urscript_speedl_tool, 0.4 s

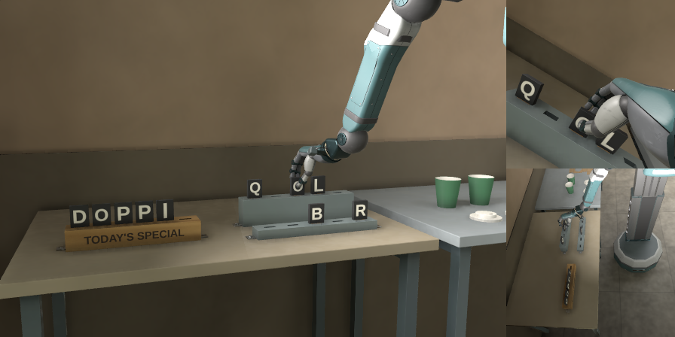R 125 232 1370, -38 87 31, -27 -42 86, 24, tips 15 27 124, 21 67 125, 4 65 125. Base. Camera 1153, 0 14 99, 100 0 0

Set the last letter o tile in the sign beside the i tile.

speedl(in_tool([-0.001, -0.005, 0.010, 0.00, 0.00, 0.00]), a=5)
rq_move(220)
set_thumb([0.000, 0.008, 0.000])
set_index([0.000, -0.007, 0.000])
set_middle([0.000, -0.015, 0.000])
set_base([0.000, 0.000, 0.000])
